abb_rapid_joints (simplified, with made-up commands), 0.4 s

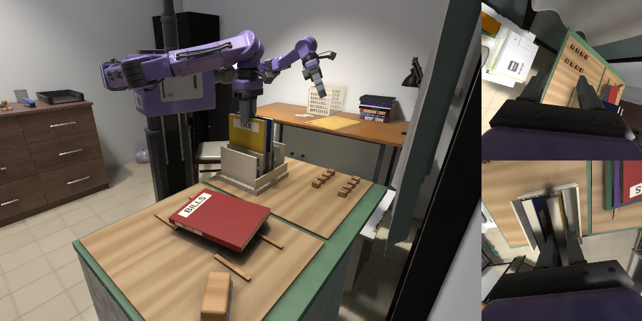R joints 95 2 101 60 43 126 -1, 561 35 232, 2 0 -100, 24 -97 0, 23. L joints 156 91 42 110 65 83 32, 531 428 282, 60 -11 -79, 42 -79 44, 60. Torso joints 705. Base. Camera 1206 -449 433, -75 53 -40, 58 82 0
T_ROB_R: MoveAbsJ [95.1,2.1,100.7,59.8,43.4,126.4,-0.9], v10, fine, tool0;
T_ROB_R: g_MoveTo 22.7;
T_ROB_L: MoveAbsJ [155.7,90.7,42.3,110.3,65.3,82.6,32.0], v10, fine, tool0;
T_ROB_L: g_MoveTo 60.2;
Set_torso [704.8];
Set_base [0.0,0.0,0.0];

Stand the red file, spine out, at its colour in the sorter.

T_ROB_R: MoveAbsJ [102.9,0.5,99.6,54.7,45.8,130.9,-7.6], v150, fine, tool0;
T_ROB_R: g_MoveTo 38.8;
T_ROB_L: MoveAbsJ [155.7,90.6,42.3,110.3,65.3,82.6,32.1], v10, fine, tool0;
